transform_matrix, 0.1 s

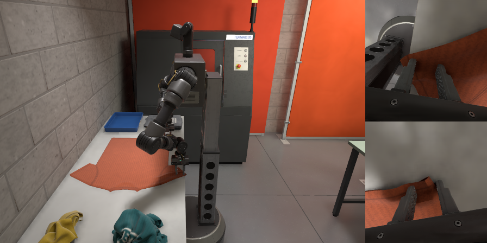R 196 -282 15, 1 0 -100, -100 2 -1, 35. L 94 216 14, 0 0 -100, 100 -2 0, 35. Base. Camera 108 1546 934, -2 -92 -39, -100 2 1
right matrix: -0.022 -1.000 0.006 0.196 -1.000 0.022 -0.001 -0.282 0.001 -0.006 -1.000 0.015; gripper: 0.035
left matrix: 0.016 1.000 0.001 0.094 1.000 -0.016 0.001 0.216 0.001 0.001 -1.000 0.014; gripper: 0.035
base: 0.000 0.000 0.000

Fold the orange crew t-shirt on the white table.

right matrix: -0.022 -1.000 0.000 0.196 -1.000 0.022 0.000 -0.282 0.000 0.000 -1.000 0.013
left matrix: 0.016 1.000 0.001 0.095 1.000 -0.016 0.002 0.216 0.002 0.001 -1.000 0.012
